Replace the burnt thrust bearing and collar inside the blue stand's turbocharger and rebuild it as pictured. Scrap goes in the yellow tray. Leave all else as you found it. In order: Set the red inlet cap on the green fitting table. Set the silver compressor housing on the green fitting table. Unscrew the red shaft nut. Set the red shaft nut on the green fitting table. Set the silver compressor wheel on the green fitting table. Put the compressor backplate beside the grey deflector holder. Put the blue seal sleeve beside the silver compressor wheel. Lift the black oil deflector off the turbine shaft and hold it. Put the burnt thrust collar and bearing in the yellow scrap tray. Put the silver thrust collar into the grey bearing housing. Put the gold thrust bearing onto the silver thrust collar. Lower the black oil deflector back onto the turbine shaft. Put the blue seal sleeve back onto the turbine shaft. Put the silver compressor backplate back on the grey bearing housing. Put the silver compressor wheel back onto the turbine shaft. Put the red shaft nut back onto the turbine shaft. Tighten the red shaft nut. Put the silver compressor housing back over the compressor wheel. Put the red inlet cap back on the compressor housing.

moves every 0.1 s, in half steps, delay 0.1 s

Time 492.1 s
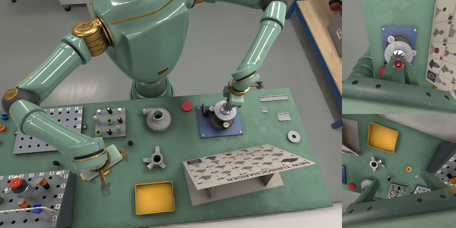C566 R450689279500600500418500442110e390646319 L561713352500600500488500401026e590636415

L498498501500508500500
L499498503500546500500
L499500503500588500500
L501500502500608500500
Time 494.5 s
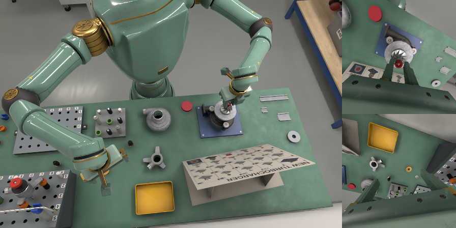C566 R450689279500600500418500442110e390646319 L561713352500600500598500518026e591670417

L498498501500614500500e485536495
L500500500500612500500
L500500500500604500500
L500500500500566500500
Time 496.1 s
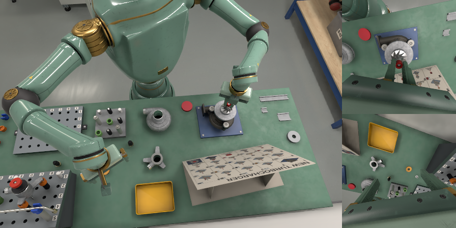C566 R450689279500600500418500442110e390646319 L561713352500600500600500490018e590673417

L501498502500388500500
L501498502499386498500
L500498500501386497500
L500498500502386499500e504474498
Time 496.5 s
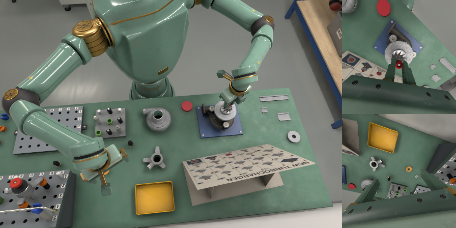C566 R450689279500600500418500442110e390646319 L561713352500600500581500559018e592668417

L500498500500388500500
L501498502500386500500
L501498502500386500500
L500498500501386497500
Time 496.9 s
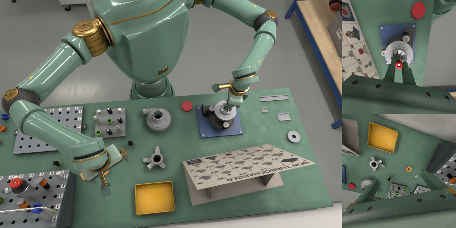C566 R450689279500600500418500442110e390646319 L561713352500600500510500600018e593662417

L498498501502386499500
L498498501500386500500
L501498502500388500500
L501498502500388500500
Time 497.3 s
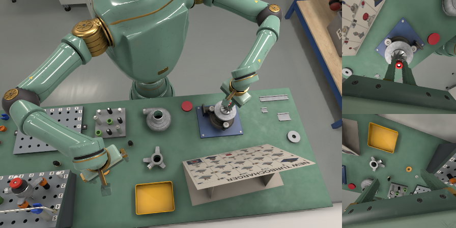C566 R450689279500600500418500442110e390646319 L561713352500600500432500574018e593655417

L500498500502388499500
L500498500502388499500
L500498500500386500500
L499498503499386498500
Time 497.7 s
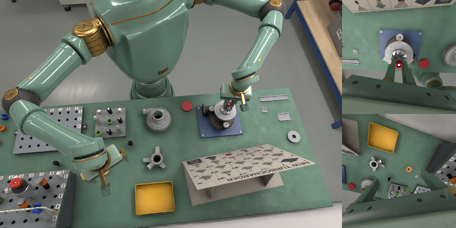C566 R449689279500600500418500442110e390646319 L561712352500600500400500500018e593648416

L499498503499386498500
L500498500500386500500
L500498500500386500500
L500498500500386500500
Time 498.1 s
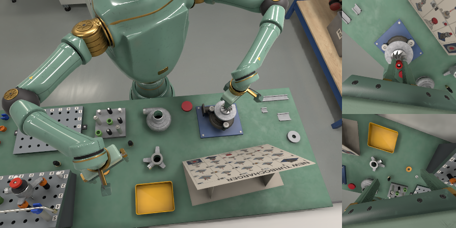C566 R450689279500600500418500442110e390646319 L561712352500600500434500425018e591641416

L500498500500396500500
L500498500500434500500
L500498500500476500500
hold
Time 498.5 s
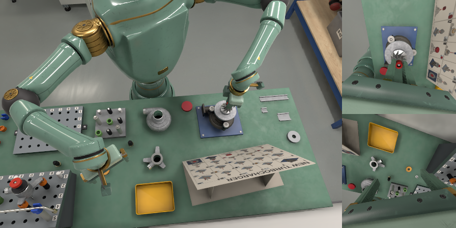C566 R449689279500600500418500442110e390646319 L561712352500600500488500401018e589635415

hold
L500498500500500500510
L500498500500500500508
hold
hold
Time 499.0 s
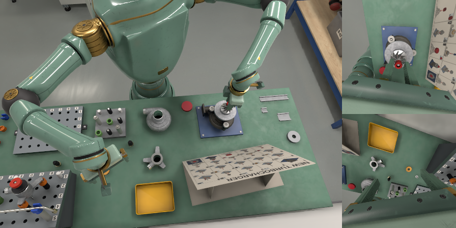C566 R450689279500600500418500442110e390646319 L561712352500600500489500401026e589635415

L499498503500526500500
L499500503500570500500
L501500502500600500500
L500500500500612500500
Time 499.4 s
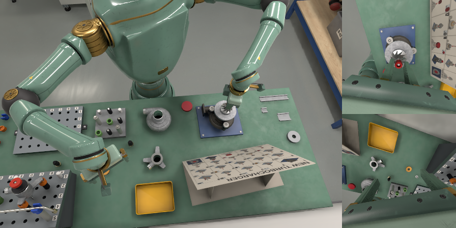C566 R449689279500600500418500442110e390646319 L561712352500600500466500406026e590637415

L500500500500614500500
L499500503498612501500
L501500502498612501500
L501500502500614500500
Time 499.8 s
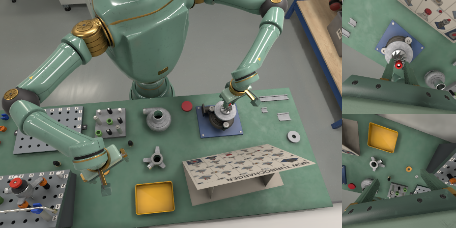C566 R449689279500600500418500442110e390646319 L561712352500600500408500462026e592644416

L500500500500614500500
L498500501500612500500
L500500500500612500500
L500498500500614500500
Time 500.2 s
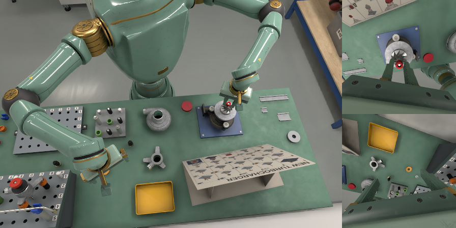C566 R450689279500600500418500442110e390646319 L561712352500600500410500543026e593651417

L501500502500614500500
L499500503500614500500
L498500501500612500500
L498498501498614501500e496536500
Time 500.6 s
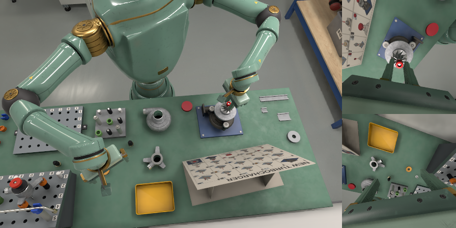C566 R450689279500600500418500442110e390646319 L561712352500600500472500596026e593657417

L500500500498612501500
L501500502500612500500
L500500500500614500500
L498500501500614500500
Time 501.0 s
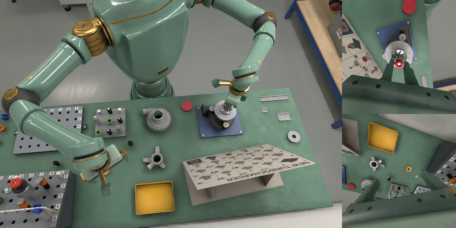C566 R450689279500600500418500442110e390646319 L561712352500600500552500585026e592664417

L498500501500612500500
L500498500498614501500e491536499
L500498500498614501500
L499500503500614500500
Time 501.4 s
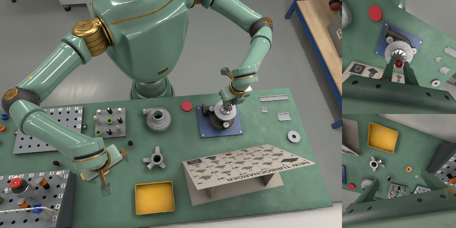C566 R450689279500600500418500442110e390646319 L561712352500600500598500518026e591671417

L498500501500612500500
L500500500500612500500e483536496
L501500502500588500500
L501500502500544500500
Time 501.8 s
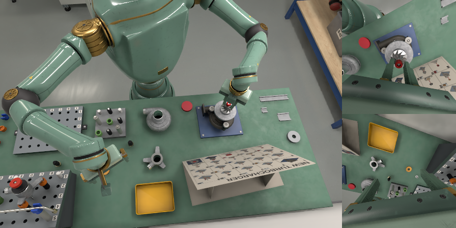C566 R450689279500600500418500442110e390646319 L561712352500600500579500439026e588678416

hold
hold
L498500501500500500482
hold
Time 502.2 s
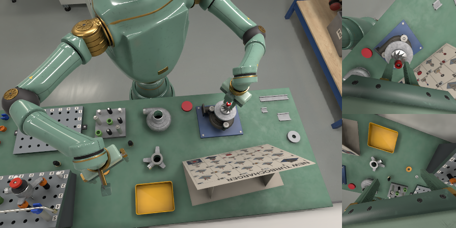C566 R450689279500600500418500442110e390646319 L561712352500600500566500425026e587679416

hold
hold
L500500500500474500500
L500500500500430500500
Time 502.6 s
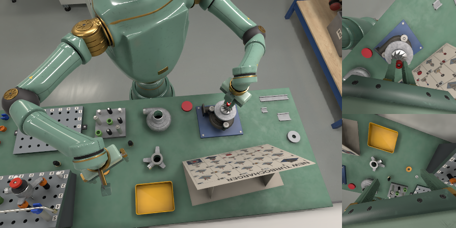C566 R450689279500600500418500442110e390646319 L561712352500600500567500426017e587679416

L501500502500398500500
L501500502500388500500
L500500500500386500500e512472502
L500500500500386500500
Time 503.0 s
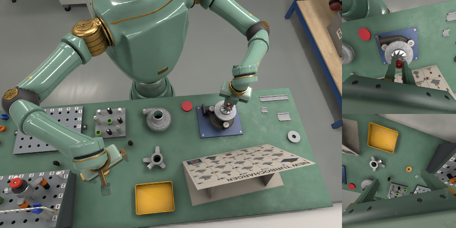C566 R449689279500600500418500442110e390646319 L561712352500600500598500480017e590673417

L500500500500386500500
L500500500500388500500
L500500500502388499500
L500500500502386499500
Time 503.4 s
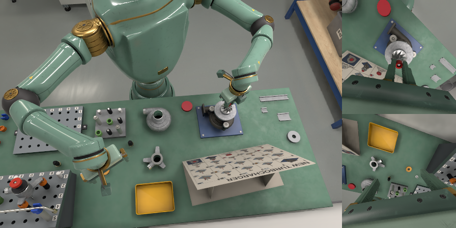C566 R449689279500600500418500442110e390646319 L561712352500600500581500559017e592667417

L501500502500386500500e504474500
L501498502500386500500
L501498502502386499500
L500498500502386499500
